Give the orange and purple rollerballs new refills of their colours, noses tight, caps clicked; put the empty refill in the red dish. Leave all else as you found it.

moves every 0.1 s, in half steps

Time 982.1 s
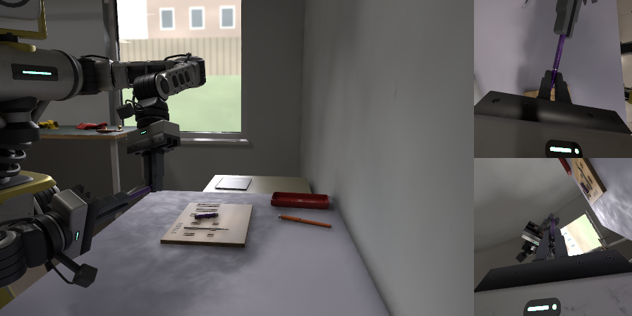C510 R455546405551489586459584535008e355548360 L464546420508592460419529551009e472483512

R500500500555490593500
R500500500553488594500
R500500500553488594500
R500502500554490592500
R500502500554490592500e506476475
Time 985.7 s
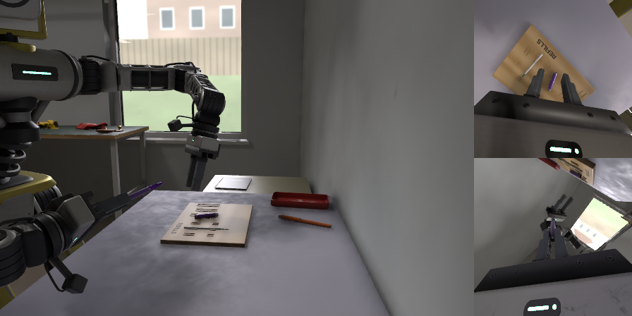C510 R455546405551490586442570542008e355546357 L478559464476596486460504592035e466488538

R500500500447510410500 L507550519505516511500
R500500500446510408500 L502534508503510505500
R500500500446510408500 L499516503
R500500500459508431500 L500504500
R500498500482504466500
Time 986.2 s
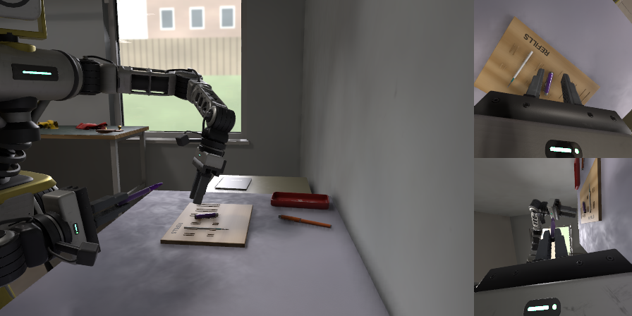C510 R455546405551491586516599501008e355551365 L478566467469595490468500595035e467492535

R500498500496500491500
hold
R500500500500500500500
hold
hold
L500516500500502500491
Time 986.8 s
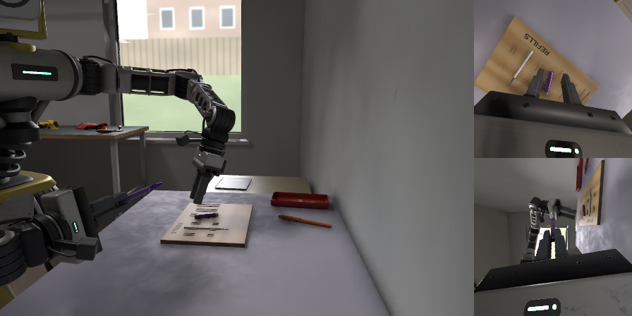C510 R455546405551490586520598499008e355551366 L478566467469595490468500595035e467492535

L497532499500504500500
L497542499500504500500
L497540499498504501500
L496532500
L496522500
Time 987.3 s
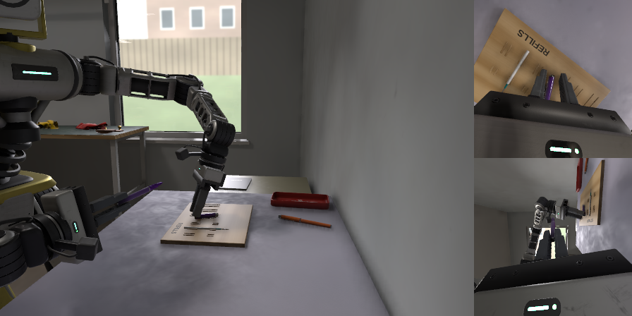C510 R455546405551490586520598499008e355551366 L478576467469594490471500596026e467497533

hold
hold
L500500500500500500474
hold
hold
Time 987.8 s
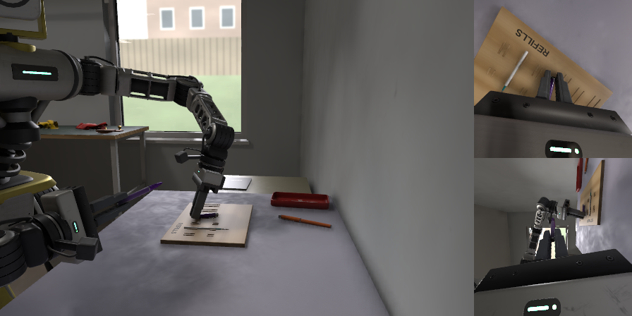C510 R455546405551490586520598499008e355551366 L477577467469594490471500596011e467497533

hold
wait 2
L500480500
L501460497500496496500
L502446490499486489500
L502440481497476484500e496458520
